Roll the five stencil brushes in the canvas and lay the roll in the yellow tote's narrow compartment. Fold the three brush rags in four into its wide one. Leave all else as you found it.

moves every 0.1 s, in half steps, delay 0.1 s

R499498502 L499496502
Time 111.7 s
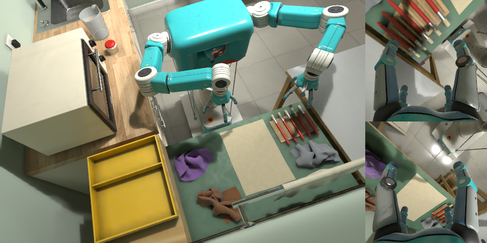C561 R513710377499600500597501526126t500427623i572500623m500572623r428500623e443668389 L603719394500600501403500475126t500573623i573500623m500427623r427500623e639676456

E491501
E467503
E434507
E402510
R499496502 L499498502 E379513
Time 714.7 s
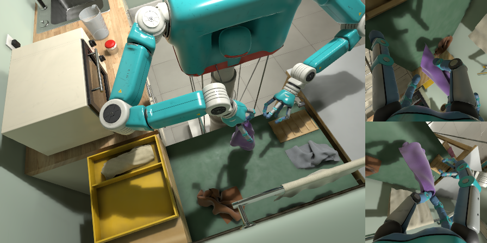C561 R529673339544589512588455516000t500507620i575500621m500520620r425500621e434636331 L565717364445559441573500431040t500527623i592500612m500474623r410500614e652668437

R500510500502506502500 L488502503498494502500
R498510500502506502500 L488502503
R498510500502506502500 L490502502498496500500
R500510500502504502500 L490502502498494502500
R502508500502504502500 L492502504
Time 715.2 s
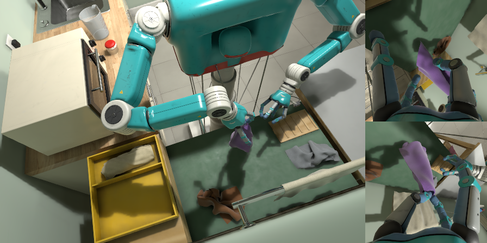C561 R529677339543590512589456511000t500507620i575500621m500520620r425500621e434638331 L563718364447558438576500435040t500527623i592500612m500474623r410500614e648673440

R500504502 L494500504500498500500
hold
L500498500
hold
hold
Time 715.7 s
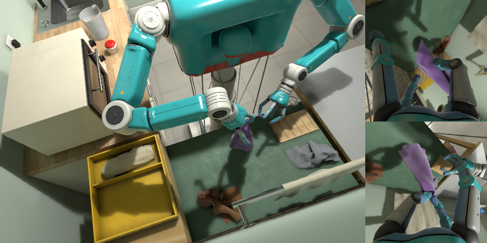C561 R529678339542590512590457509000t500507620i575500621m500520620r425500621e435638331 L562718365447558438576500435040t500527623i592500612m500474623r410500614e647674441

hold
hold
R500484500
R500470500
R500464502
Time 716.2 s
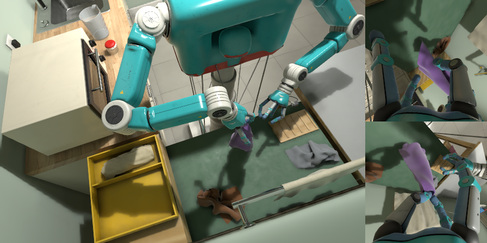C561 R529675338542590512590456509000t500507620i575500621m500520620r425500621e435636330 L562718365447558438576500435040t500527623i592500612m500474623r410500614e647674441

R500468502500502500500
R500480502506512502500
R500492502512524503500
R500498500514530503500
R498498500516534505500
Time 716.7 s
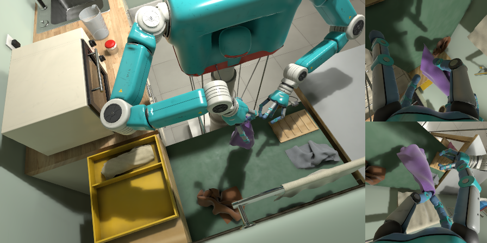C561 R529670339543590511590458492000t500507620i575500621m500520620r425500621e435635330 L562718365447558438576500435040t500527623i592500612m500474623r410500614e647674441

R500498502520540505500
R500498502522546505500
R500498502526552507500
R500498502530558507500
R500496500532566509500
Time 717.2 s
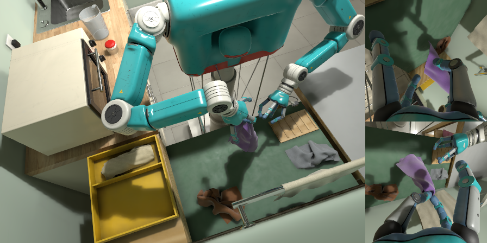C561 R529671339543590512574473438000t500507620i575500621m500520620r425500621e435636330 L562718365447558438576500435040t500527623i592500612m500474623r410500614e647674441

R500496500534572510500
R500498502536576510500
R498498502538578510500
R500498502538580510500
R500498502538580510500
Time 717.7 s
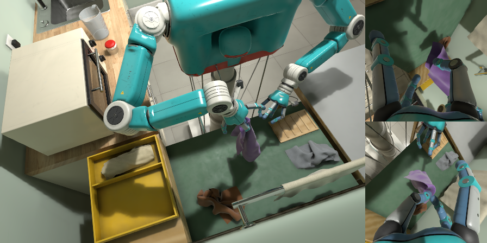C561 R529670339543590511519503402000t500507620i575500621m500520620r425500621e436639331 L562718365447558438576500435040t500527623i592500612m500474623r410500614e647674441

R500498502538576510500
R500498502536574510500
R500496500532568509500
R500496500530562507500
R500498502526556507500
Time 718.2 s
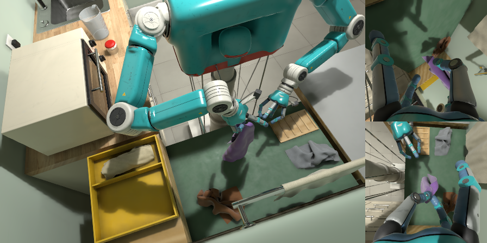C561 R529670338543590511453533418000t500507620i575500621m500520620r425500621e437642332 L562718365447558438576500435040t500527623i592500612m500474623r410500614e647674441

R498498502524550507500
R500498502520542505500
R500498500518536505500
R500496502516532505500
R500498502512528503500
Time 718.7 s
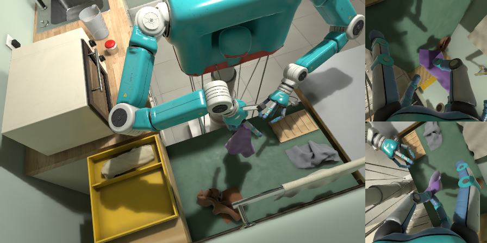C561 R529670339542590511424542450000t500507620i575500621m500520620r425500621e437643332 L562718365447558438576500435040t500527623i592500612m500474623r410500614e647674441

R500498502506516502500
hold
hold
R500498500500500500500
R500504502
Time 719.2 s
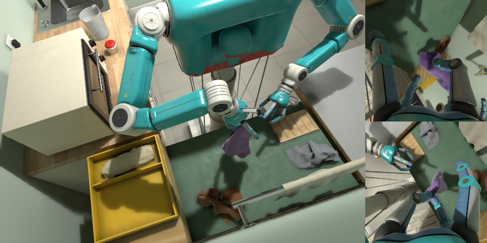C561 R529671338542590511420542457000t500507620i575500621m500520620r425500621e438644332 L562718365447558438576500435040t500527623i592500612m500474623r410500614e647674441

R500510502
R500514502
R498514500
R498514500
R500512502
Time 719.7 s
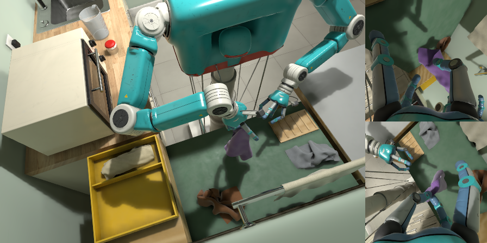C561 R529675338542590511420542457000t500507620i575500621m500520620r425500621e437646333 L562718365447558438576500435040t500527623i592500612m500474623r410500614e647674441

R500510502
R500506502
hold
hold
R500498500
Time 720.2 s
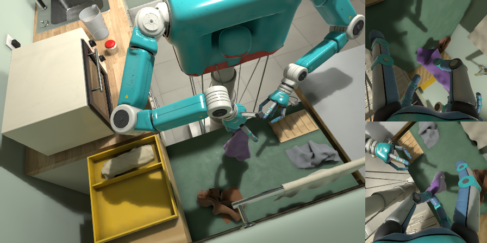C561 R529677339542590511420542457000t500507620i575500621m500520620r425500621e437647334 L562718365447558438576500435040t500527623i592500612m500474623r410500614e647674441

hold
hold
hold
hold
hold
hold
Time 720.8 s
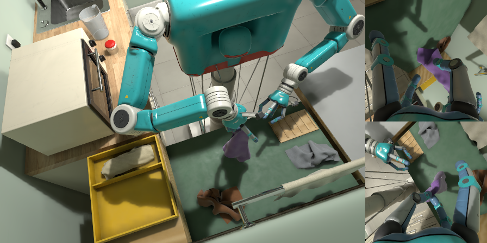C561 R529677338542590511420542457000t500507620i575500621m500520620r425500621e437647334 L562718365447558438576500435040t500527623i592500612m500474623r410500614e647674441

hold
hold
hold
hold
hold
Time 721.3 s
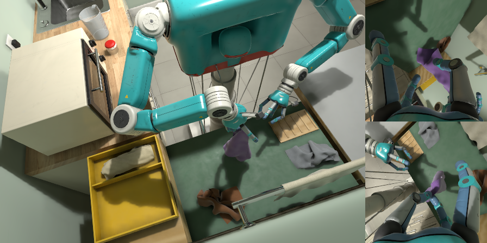C561 R529677338542590511420542457000t500507620i575500621m500520620r425500621e437647334 L562718365447558438576500435040t500527623i592500612m500474623r410500614e647674441

hold
hold
hold
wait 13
R500498502494488498500
R500498502488474495500
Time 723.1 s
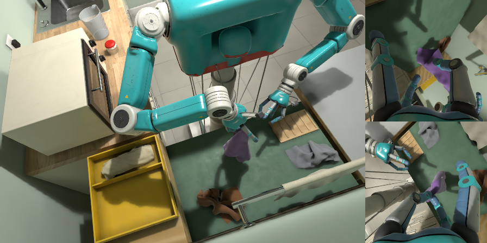C561 R529677338542590511421542456000t500507620i575500621m500520620r425500621e437647334 L562718365447558438576500435040t500527623i592500612m500474623r410500614e647674441

R498496502484466495500
R498496502480460495500
R500498502476452495500
R500498500474444493500
R500498500470436491500
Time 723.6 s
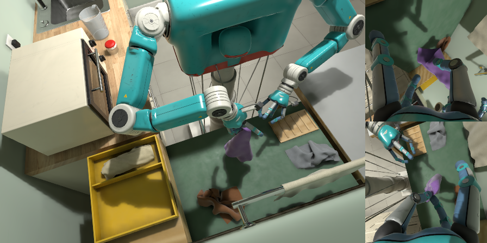C561 R529677339542590511447534422000t500507620i575500621m500520620r425500621e436645333 L562718365447558438576500435040t500527623i592500612m500474623r410500614e647674441

R500498502466428490500
R500496502462424490500e496480494
R500496500462422490500
R500498502462422490500
R500498502464424490500
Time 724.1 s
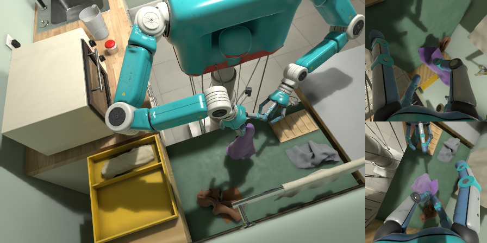C561 R529677339543590511522502403000t500507619i575500621m500520620r425500621e435641332 L562718365447558438576500435040t500527623i592500612m500474623r410500614e647674441

R498498502466432490500
R498496500470440493500
R500496500476448493500
R502498502480456495500
R500498502482464495500
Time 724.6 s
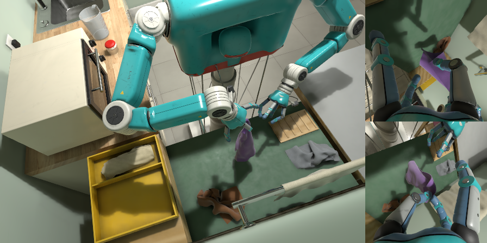C561 R529677339542590512569476431000t500507620i575500621m500520620r425500621e435638331 L562718365447558438576500435040t500527623i592500612m500474623r410500614e647674441

R500498502486470495500
R498498502492482498500
hold
R500496500
hold
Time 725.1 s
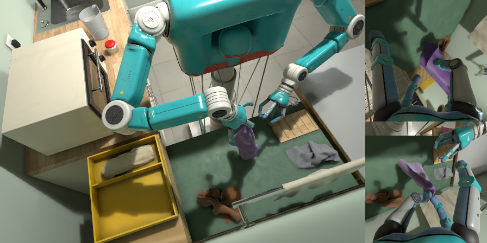C561 R529677339543590512577471444000t500507620i575500621m500520620r425500621e434638331 L562718365447558438576500435040t500527623i592500612m500474623r410500614e647674441

hold
R500498502
hold
hold
hold
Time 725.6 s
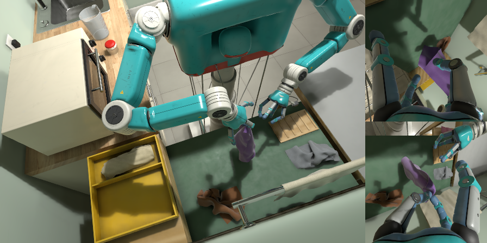C561 R529677339543590512577471444000t500507620i575500621m500520620r425500621e435638331 L562718365447558438576500435040t500527623i592500612m500474623r410500614e647674441

hold
hold
hold
hold
hold
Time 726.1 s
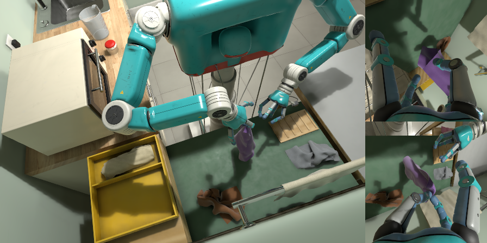C561 R529677339543590512577471444000t500507620i575500621m500520620r425500621e435638331 L562718365447558438576500435040t500527623i592500612m500474623r410500614e647674441

hold
hold
hold
hold
hold
